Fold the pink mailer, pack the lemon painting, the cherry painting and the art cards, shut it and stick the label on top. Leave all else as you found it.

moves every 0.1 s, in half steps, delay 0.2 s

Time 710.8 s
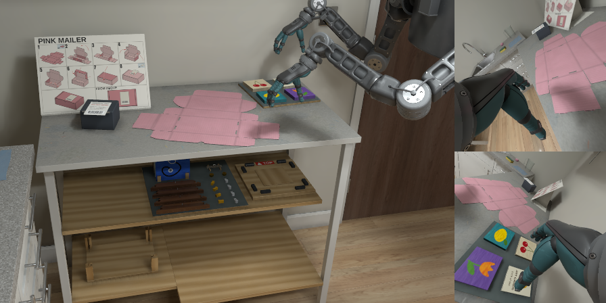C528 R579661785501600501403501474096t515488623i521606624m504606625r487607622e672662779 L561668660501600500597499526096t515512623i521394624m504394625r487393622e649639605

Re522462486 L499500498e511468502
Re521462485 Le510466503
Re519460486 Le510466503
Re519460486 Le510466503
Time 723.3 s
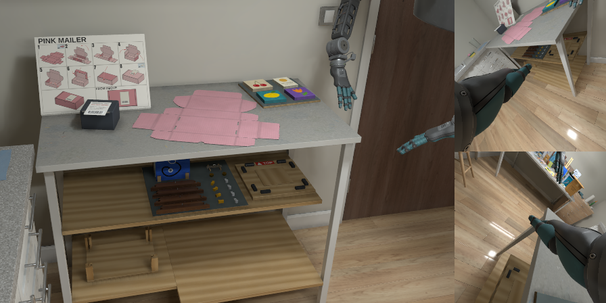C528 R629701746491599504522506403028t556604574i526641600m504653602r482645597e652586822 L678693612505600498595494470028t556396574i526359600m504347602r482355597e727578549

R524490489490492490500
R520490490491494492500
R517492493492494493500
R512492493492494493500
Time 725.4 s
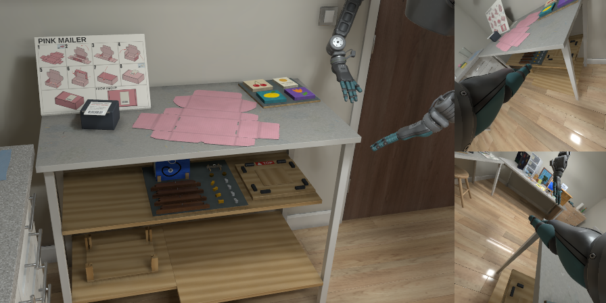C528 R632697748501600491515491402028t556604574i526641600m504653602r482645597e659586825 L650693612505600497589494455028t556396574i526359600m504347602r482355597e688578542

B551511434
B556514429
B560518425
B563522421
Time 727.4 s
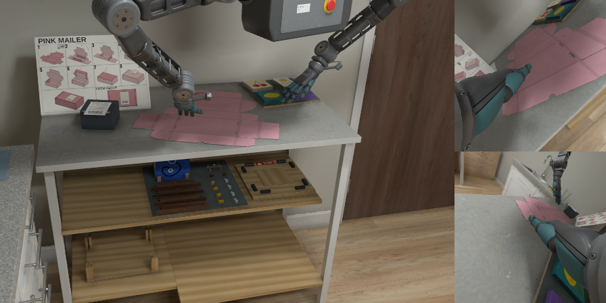C528 R585697726493600495418491443028t556604574i526641600m504653602r482645597e666585736 L472693650500600494499494400028t556396574i526359600m504347602r482355597e426578585

B510542443
B508537449
B505532454
B504527460
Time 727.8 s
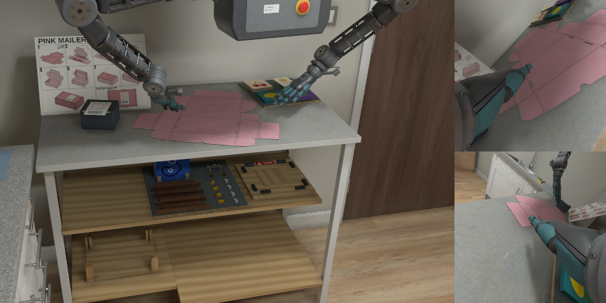C528 R580697715492600496410491457028t556604574i526641600m504653602r482645597e661585712 L455693659499600494482494402028t556396574i526359600m504347602r482355597e400578602

B502522467
B501517474
B500513480
B501508487
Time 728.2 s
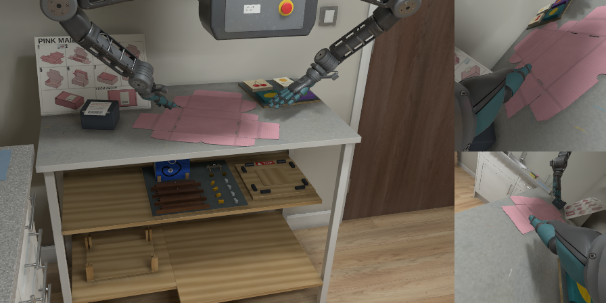C528 R577697708492600497406491466028t556604574i526641600m504653602r482645597e658585697 L448693664498600495473494404028t556396574i526359600m504347602r482355597e387578613

B500504494
hold
hold
hold
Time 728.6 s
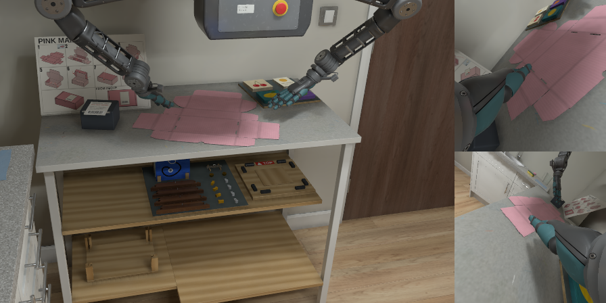C528 R577697706492600497406491468028t556604574i526641600m504653602r482645597e657585693 L447693666498600495471494405028t556396574i526359600m504347602r482355597e384578616

hold
hold
hold
R492510469502500496500 L473516507502502499500
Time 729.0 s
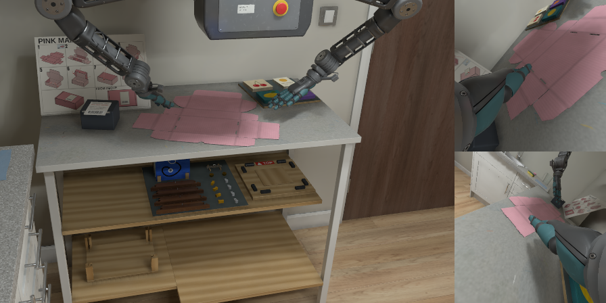C528 R577697707492600497406491468028t556604574i526641600m504653602r482645597e657585693 L447693666498600495471494405028t556396574i526359600m504347602r482355597e384578616

R486520438502500493500 L446534515504504499500
R479528418501500492500 L430546517506506498500
R482530429503500490500 L440550517506506498500
R485538449502498493500 L458556511
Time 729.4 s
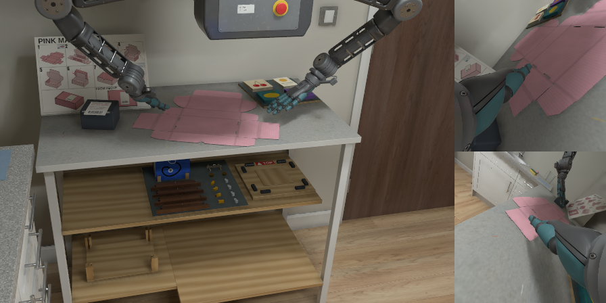C528 R575701697496600498405495468028t556604574i526641600m504653602r482645597e657588692 L438699668499600497468497405028t556396574i526359600m504347602r482355597e384578616

R491546472504498495500 L478556507504504499500
R498546491 L494548502
R499538496 L498534501
R500522500 L498518501
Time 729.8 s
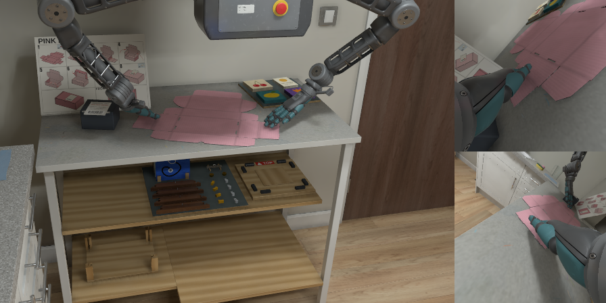C528 R573709690500600500405500468028t556604574i526641600m504653602r482645597e655595690 L433710670500600500465500406028t556396574i526359600m504347602r482355597e386585616

R502514499m500498502 L499510496
R506510491i500501498 L501506484i501499498m501503504
R510508483i500501497m500496504 L504506475i501499497
R513508473r500500501 L508504464i502499497m501504505
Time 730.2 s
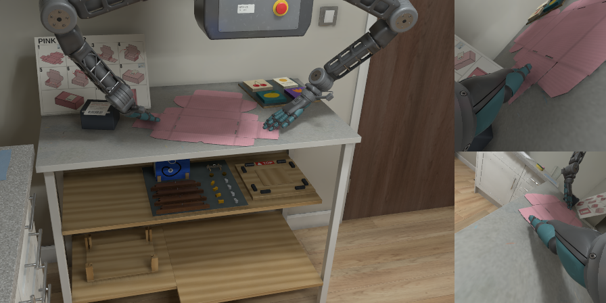C528 R572711689497600500405497468030t556604574i526643598m504656599r482645597e654596690 L433711670500600503466503406030t556396574i525357598m503344599r482355597e387587615

R515508469i501501497 L511504454494500502500i503499497m502504505
R516508468500496493500i502501497m501495507 L514504448494498502500i503499497m503505506
R519508469500494493500i502501497m501494507r501500500 L514506445496498501500i503499497
R523506471501492494500i502501496m501495506r501501499 L518506437496496501500i503499497m504506507
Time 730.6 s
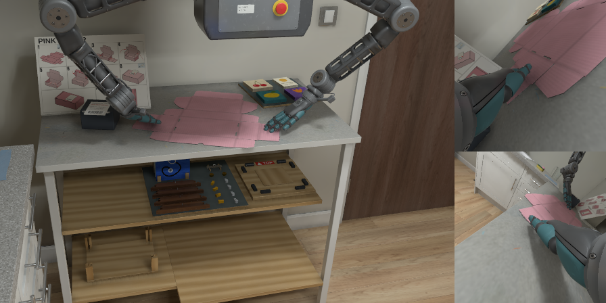C528 R574711684497600499405497468031t556604574i525643598m503656598r482646597e655596689 L435711664500600502467502405031t556396574i526357598m502344598r482355597e387586614

R526508471502492493500m502493508 L523506431496496501500i503499496
R529508476502490493500i502501496m502494507r501499501 L530504426494494502500i502498495m504507508
R532506479501488494500i501500500r500499500 L534504425494492502500i501500497m504508509
R538506487501486494500i499499503m503493509r500499501 L539506421494490502500i499500500
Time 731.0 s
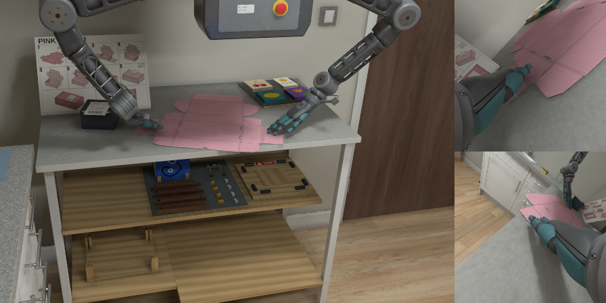C528 R577711679497600500407497464031t556604574i527644594m503657597r483647596e656594688 L439711652500600503471503404031t556396574i528356595m503344598r482354597e387586612

R538506491501484494500i499498504m503492509r500499501 L545506420494488499500i499500501m504509510
R540506498501484494500i499499502m503491510r500498502 L551506420494488499500i499500502m504510511r500501501
R544506502501484494500m503490511 L556506421494486502500i499502503
R546506508501482494500m503490511r499498502 L561506425494486502500i499501502m504511512
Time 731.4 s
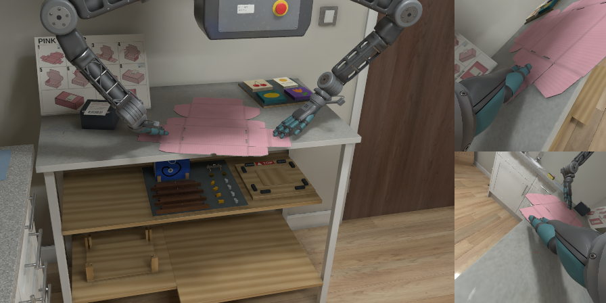C528 R582711677497600500411497455031t556604574i527644596m503656598r483646597e657591689 L447711638501600503480503402031t556396574i528355595m504344598r482355597e390590608

R547506513501482494500m504490511 L565506427493486500500m504512512r500501501
R546506516502482493500m504490512r499498503 L563506434493486500500m504512513
R545506517502484493500m504489512 L564506438493486500500m504513513r500501501e531538475
R542506516502486493500m503488513r499498502 L562506446493488500500r500501501
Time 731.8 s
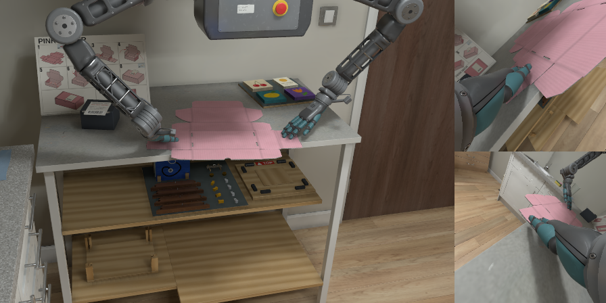C528 R589711678497600499416497446031t556604574i527644596m504656599r482645597e657589689 L459711626500600504491504400031t556396574i527356596m504344599r482355597e395596602

R537506517502488493500m503489512 L554508455491492502500m504514513
R530508513m503489512 L535508469491496502500m504513513
L515508484m504514514
R511506504504498495500 Lm505513513
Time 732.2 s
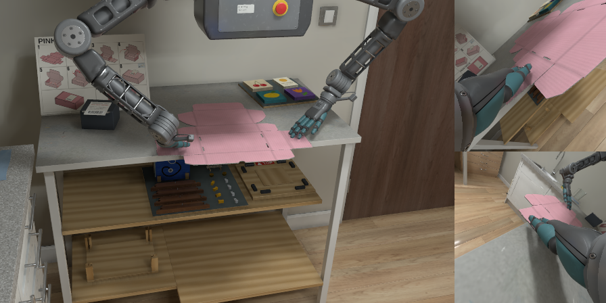C528 R594711681497600498420497440030t556604574i527643597m505656599r482644598e658587690 L469711618500600504498504400030t556396574i527356596m504345600r482356598e401603597

R510506503m503488513 Lm505514514
Lm505515515
Rm502488513r500499502
R511490512m502487513 L512490489m505516515
R510462530r500499501 L527458485490504500500m505516515
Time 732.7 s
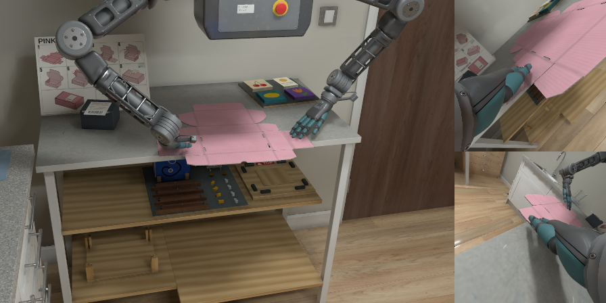C528 R594711681497600498421496439030t556604574i527643597m505656599r482644598e658587690 L469711618500600504499504400030t556396574i527356596m504345600r482356598e401603597

R504458552500502497500m501488511r500500499 L549448482492508499500m503514513r500499500
R489480573495506506500r500501498 L565464480494514499500m501508507
R478506581489510516500m498507494 L579486476496516501500m497492494
R471516586487512520500m498509491r500501499 L585496474498516501500m496490491r500500499
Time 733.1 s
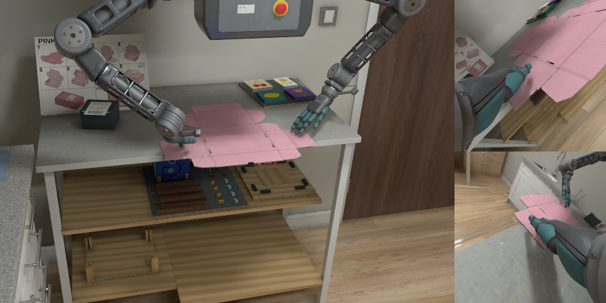C528 R595705688497600498420497440024t556604574i527643597m507643612r482643599e658583692 L475704615500600501495501400023t556396574i527356596m509360615r482355598e402602595

R471516586488512521500m498509491 L587498476498516501500m496490491r500499498
R470516584488512521500 L584498475500518500500m498494493r500500499
R467526574489510518500 L583498478499518498500m499495495
R463548555491508514500e458576514 L585498477499516498500r500501501
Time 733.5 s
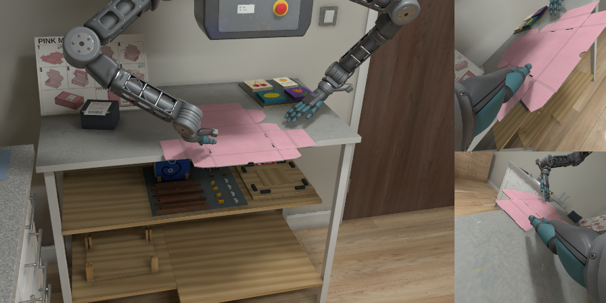C528 R589708704484598490417481447028t556604574i527643597m505652603r482645597e654595693 L492703610499600500484500401028t556396574i527356597m505350606r482355597e411609590

R467550529494504509500 L583500478500516500500
R484530512 L583500478500516500500
L569512482500512500500
L544534490
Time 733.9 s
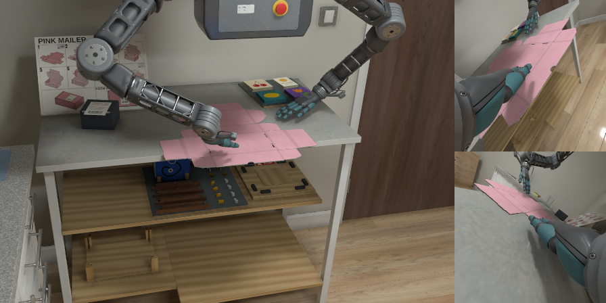C528 R582716714474595485417470453029t556604574i527643597m504653602r482645597e647607695 L509703606499600500472500404030t556396574i527356597m504346602r482355597e421615586

L518548497e527528510
L504544499499500498500
R500500500 L500534500
L500532500
